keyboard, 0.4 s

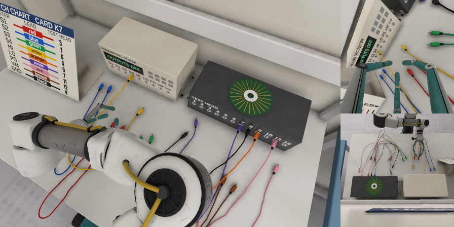R -221 631 311, 32 65 69, -28 76 -59, 35, tips 0 -24 199, 20 12 200, -21 12 199. Base. Camera 724, 0 89 45, 100 0 0

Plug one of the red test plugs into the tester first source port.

> a10 f32 s19 k1 x1
